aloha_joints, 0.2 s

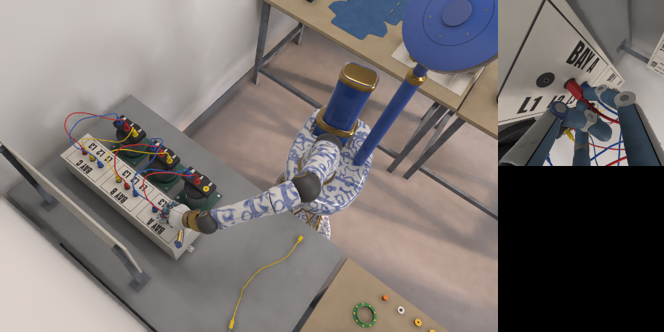R joints -1 55 -50 79 -7 37 73, 537 -441 171, -4 -74 -67, -5 -67 74, 18, tips 0 28 100, 11 6 143, -8 7 142. Torso joints 513. Base. Camera 919 -49 1488, -47 -13 -87, -41 91 8
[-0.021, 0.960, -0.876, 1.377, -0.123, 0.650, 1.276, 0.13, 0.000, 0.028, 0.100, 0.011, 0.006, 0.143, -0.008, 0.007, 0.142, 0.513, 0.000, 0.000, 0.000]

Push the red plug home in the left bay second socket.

[-0.013, 0.980, -0.865, 1.372, -0.118, 0.649, 1.276, 0.03, 0.000, 0.028, 0.102, -0.004, -0.001, 0.134, 0.004, -0.002, 0.133, 0.512, 0.000, 0.000, 0.000]
